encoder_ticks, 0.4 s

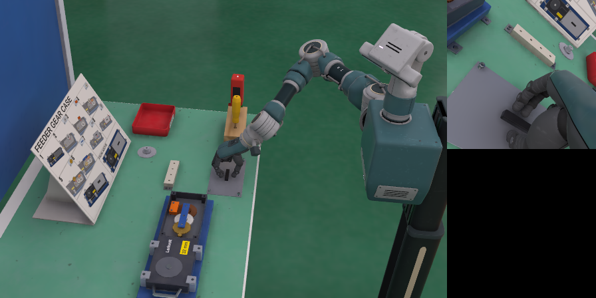R joints 85 62 -110 123 -146 60 -98, 495 -185 17, 2 0 -100, 100 -1 2, 25, tips 15 25 124, 23 65 125, 6 65 125, -10 40 62, -21 39 57. Torso joints 689. Base. Camera 387 1287 1236, 7 -79 -60, -99 -11 3
3019,2757,798,3449,388,2731,932,25,15,25,124,23,65,125,6,65,125,-10,40,62,-21,39,57,689,0,0,2048

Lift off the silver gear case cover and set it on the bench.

3026,2761,801,3454,397,2735,925,26,15,25,125,23,65,125,6,65,125,-10,40,66,-21,39,59,689,0,0,2048
